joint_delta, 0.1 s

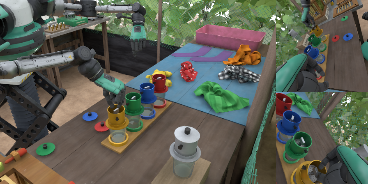R joints 80 71 -89 123 48 -61 59, 471 -225 181, -1 -1 -100, 100 7 -1, 1, tips 15 36 124, 16 58 125, 6 45 64, -10 42 57, -22 41 52. L joints 73 52 -67 85 110 -77 -63, 507 196 221, 0 0 -100, 0 100 0, 5, tips 15 -32 124, 15 -61 125, 6 -44 74, -10 -40 66, -21 -39 60. Torso joints 296. Base. Camera 611 -924 649, -7 86 -51, 100 7 -1

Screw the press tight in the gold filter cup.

R508532497455674636166502t500498500i500501500m500498506r500499505l500498504 L499499499498500500499501t500500500i500499500m500500500r500500500l500500500 B500500500
